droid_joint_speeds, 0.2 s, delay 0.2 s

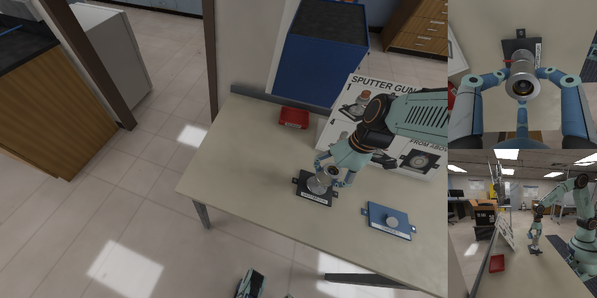R joints -14 16 106 -3 50 -142, 434 108 125, 0 0 -100, -93 38 0, 49, tips 0 -32 146, 29 17 146, -28 16 146. Torso joints 252. Base. Camera 34 249 638, 47 30 -83, 54 -84 0

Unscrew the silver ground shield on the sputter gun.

[-0.01, -0.01, 0.01, -0.01, 0.00, 0.03, 0.76, 0.000, -0.029, 0.018, 0.035, 0.017, 0.025, -0.032, 0.018, 0.025, 0.000, 0.000, 0.000, 0.00]
